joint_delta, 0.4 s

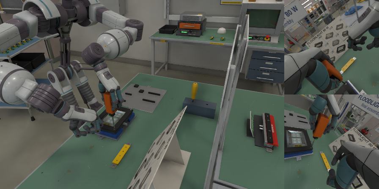R joints 81 77 -75 84 115 -52 -52, 673 -554 967, 1 1 -100, 69 72 1, 5, tips 24 40 134, 26 76 135, 9 54 92. L joints 95 -8 -89 80 43 -83 80, 658 -371 1013, -1 0 -100, -98 18 1, 35, tips 28 -29 153, 34 -86 155, 9 -83 154. Torso joints 523. Base. Camera 1210 -995 1550, -44 73 -51, 87 50 -3

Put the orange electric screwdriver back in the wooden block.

R500500500501500500500501t500500500i500500500m500500500 L503500504502504494498485t503462487i498522494m499517494 B500500500
